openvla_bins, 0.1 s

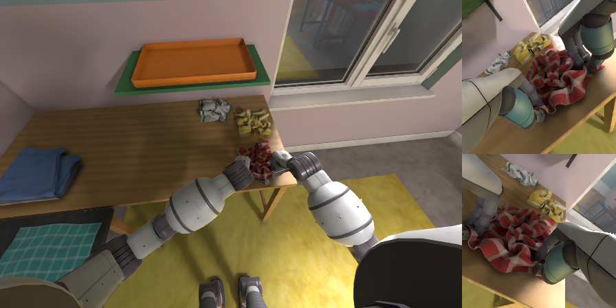R 217 81 840, -1 58 82, -11 -81 57, 0, tips 21 52 151, 30 70 153, 6 69 153. L 54 105 822, 1 58 82, -6 82 -58, 0, tips 21 -51 152, 29 -70 154, 6 -67 152. Base. Head -6 54. Camera 749, 0 -58 -81

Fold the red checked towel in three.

128 126 125 128 128 128 0 128 128 128 128 128 128 128 128 128 127 126 125 128 128 128 0 128 127 128 128 128 128 128 128 128 128 128 128 128 128
